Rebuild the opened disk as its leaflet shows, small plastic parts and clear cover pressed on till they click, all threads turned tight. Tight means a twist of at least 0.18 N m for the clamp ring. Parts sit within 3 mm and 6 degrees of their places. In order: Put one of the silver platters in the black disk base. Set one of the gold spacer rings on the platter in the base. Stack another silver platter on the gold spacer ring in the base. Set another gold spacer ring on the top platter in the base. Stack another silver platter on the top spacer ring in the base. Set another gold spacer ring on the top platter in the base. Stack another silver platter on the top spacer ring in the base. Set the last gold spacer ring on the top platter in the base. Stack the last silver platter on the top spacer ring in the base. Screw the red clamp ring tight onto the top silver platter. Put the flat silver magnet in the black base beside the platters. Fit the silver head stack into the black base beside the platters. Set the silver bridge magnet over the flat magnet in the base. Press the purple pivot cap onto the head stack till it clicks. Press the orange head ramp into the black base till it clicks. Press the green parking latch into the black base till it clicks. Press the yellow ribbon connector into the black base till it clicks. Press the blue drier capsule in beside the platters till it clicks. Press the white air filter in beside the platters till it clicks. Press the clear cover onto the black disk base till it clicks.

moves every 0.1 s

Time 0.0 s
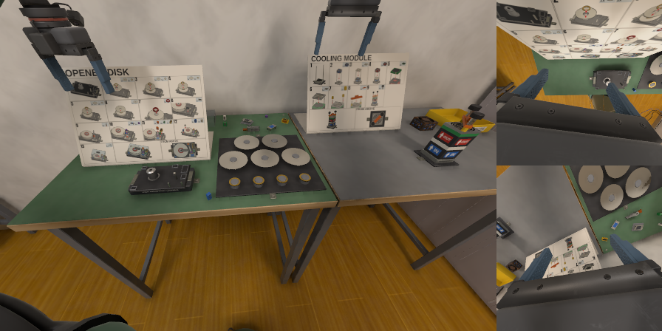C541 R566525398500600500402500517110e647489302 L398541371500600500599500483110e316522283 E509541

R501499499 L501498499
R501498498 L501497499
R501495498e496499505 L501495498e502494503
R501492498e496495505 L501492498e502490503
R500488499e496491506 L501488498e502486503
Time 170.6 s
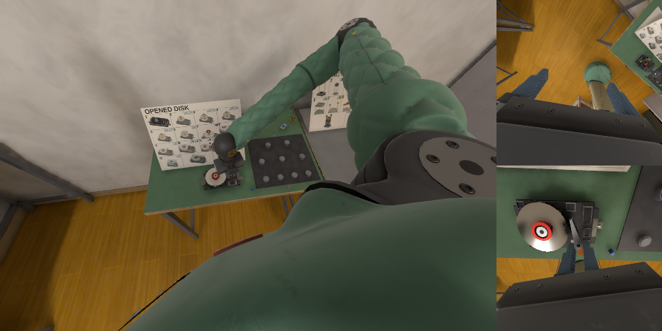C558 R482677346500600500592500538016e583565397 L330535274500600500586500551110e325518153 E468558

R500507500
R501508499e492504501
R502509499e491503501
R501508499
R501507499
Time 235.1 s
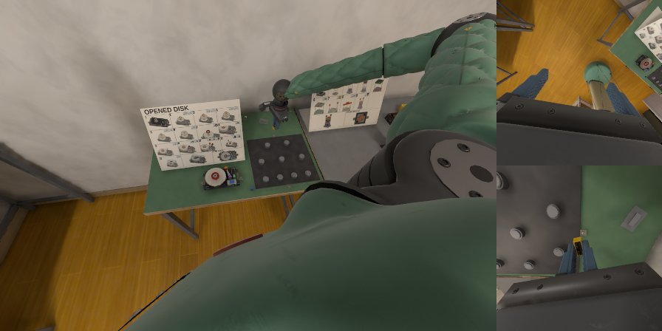C558 R537674415500600500458500591013e637554370 L330535274500600500586500551110e324518153 E468558

R461498457500473500500
R462499457500473500500
R461499456500473500500e472503520
R462499456500473500500e467501522
R462499457499473500500e464501523
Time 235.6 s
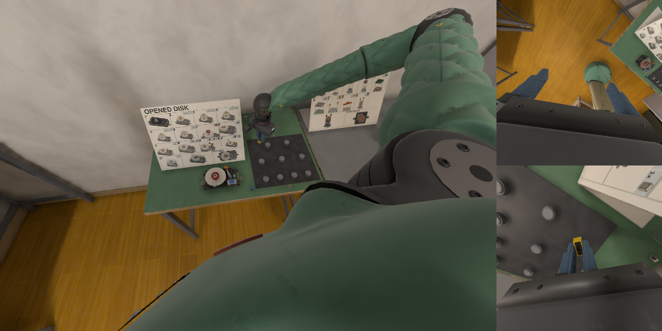C558 R516673393500600501420500560013e626554379 L330535274500600500586500551110e324518153 E468558

R462498458499474500500e461502523
R463499457499474500500e458502523
R463499457500473501500e455503522
R464500458500474501500e454504521
R466500460500476500500e452505520
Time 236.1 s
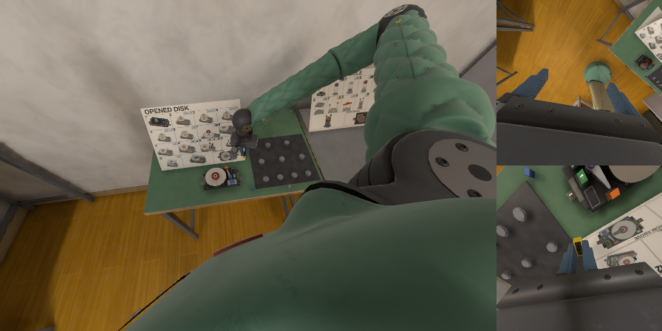C558 R496674371500600500401500516013e606555390 L330535274500600500586500551110e325518153 E468558

R469501465500478500500e453504518
R473503469500481500500
R480506476499485500500
R488507484499489501500
R495508491500493501500
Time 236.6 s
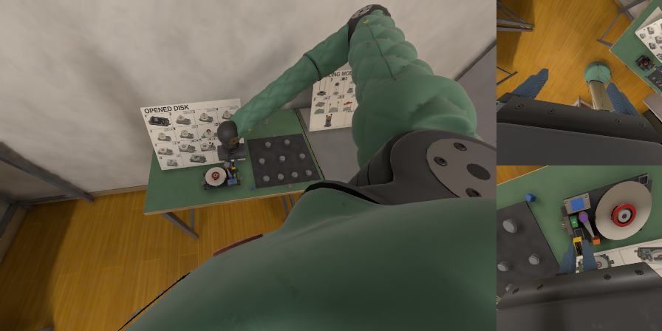C558 R485676359500600500401500488013e588557396 L331535274500600500586500551110e326517153 E468558

R499507496
R500504499
R501501500
hold
hold
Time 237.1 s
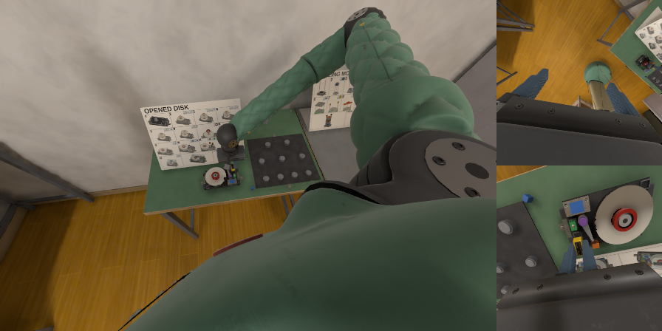C558 R484678358500600500401500487013e586559397 L330534274500600500586500551110e325517153 E468558

hold
hold
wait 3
R503499500
R503500500
hold
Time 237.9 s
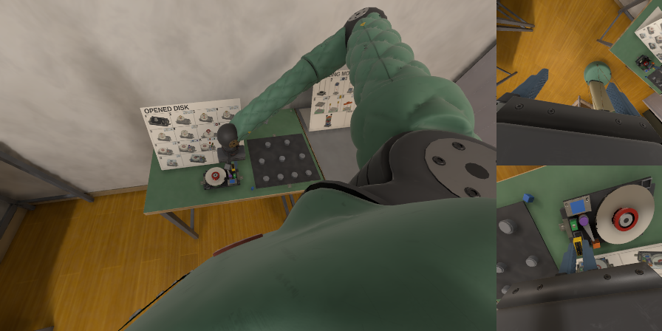C558 R485678358500600500401500487013e587559396 L330534274500600500586500551110e325517153 E468558

hold
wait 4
R501501500
R501503500
R501505500
R502506499
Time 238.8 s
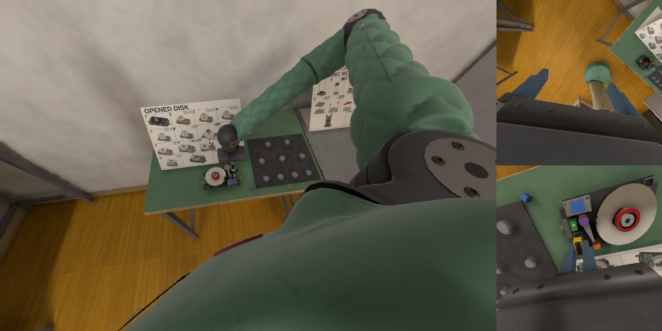C558 R484679358500600500401500487013e586560397 L330534274500600500586500551110e325517153 E468558

R502507499
R501507500
R501506500
R501505500e500510499
R501503499e502512498
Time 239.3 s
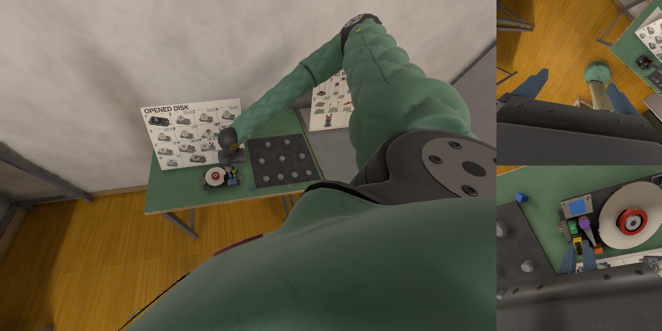C558 R485683358500600500401500487013e586563396 L330535274500600500586500551110e325517153 E468558

R502503499e502511498
R502504500e500511498
R501505500e497507500
R502507500
R502510500
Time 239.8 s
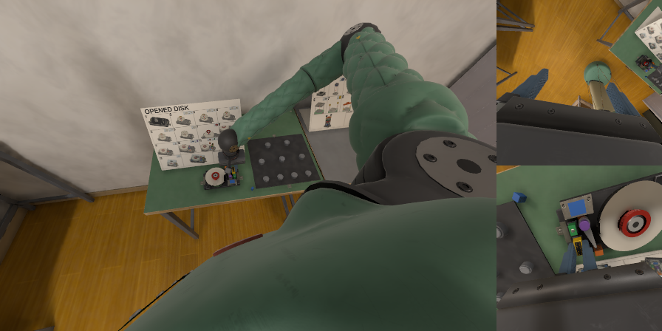C558 R484685359500600500401500486013e587567396 L330535274500600500586500551110e325518154 E468558

R502512500
R502514500
R502514500
hold
hold
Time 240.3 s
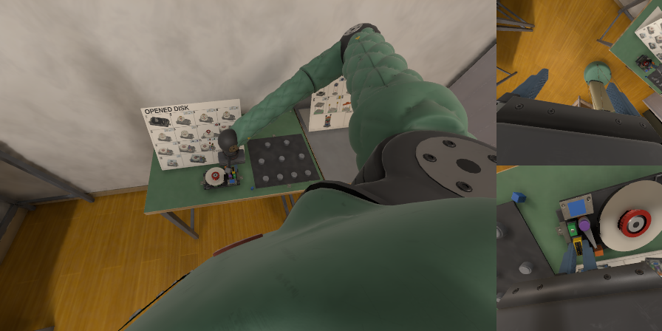C558 R484685360500600500401500487013e587567397 L330535275500600500586500551110e325517155 E468558

R502509499
R502505499
R502502499
R502500499
R502499499
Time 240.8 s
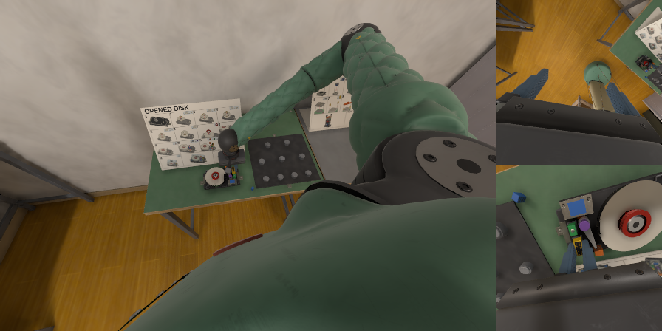C558 R484685358500600500401500487013e588567395 L330535274500600500586500551110e325517154 E468558

R502498499
hold
hold
hold
R502498499500500500510
R502498499500500500506
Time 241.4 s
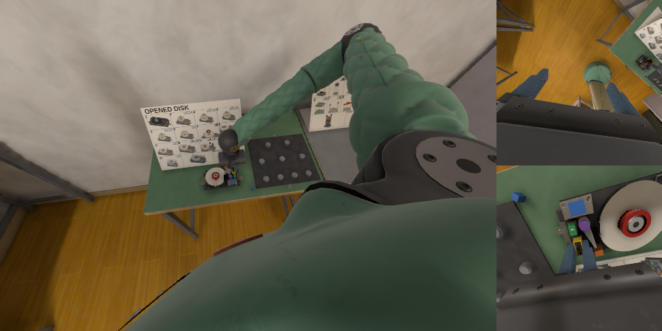C558 R485685358500600500401500487016e588567395 L330535274500600500586500551110e325517153 E468558

hold
R501499500
hold
R501497500
R501493500
